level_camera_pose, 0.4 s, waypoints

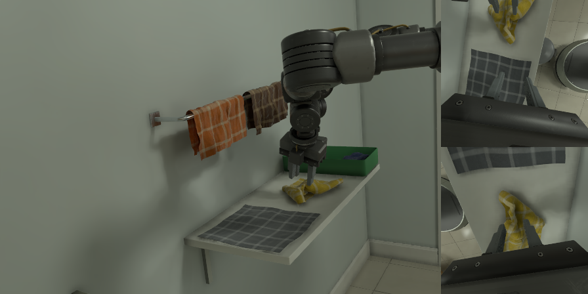R 208 438 1365, -14 99 8, -86 -17 48, 38. L 171 388 1181, -4 91 42, 79 29 -54, 42. Base. Camera 1339, -3 23 97, 99 12 0
R552610591486599508414483548038 L543597545496591542579529446042 B500500500

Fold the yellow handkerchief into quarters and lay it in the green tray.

R578603617488598487426500567038 L538601560507596526583509444039
